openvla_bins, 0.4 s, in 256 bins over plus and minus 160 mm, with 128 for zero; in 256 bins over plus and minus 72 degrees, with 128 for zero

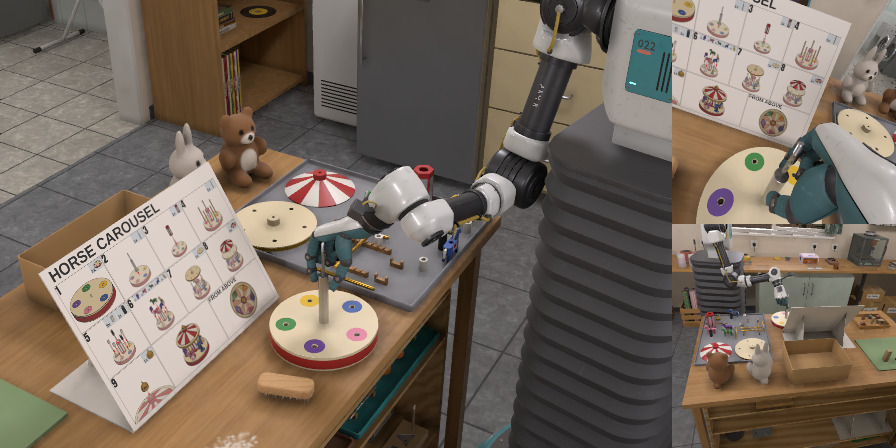R -21 99 1583, -19 94 27, -81 -31 50, 14, tips 15 26 125, 15 68 125, 7 43 72, -10 40 62, -21 39 58. Base. Camera 1860, 0 -84 -54

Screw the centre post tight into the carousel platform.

127 128 128 128 65 88 38 128 128 128 128 128 128 128 128 128 128 128 130 128 128 129 128 128 128
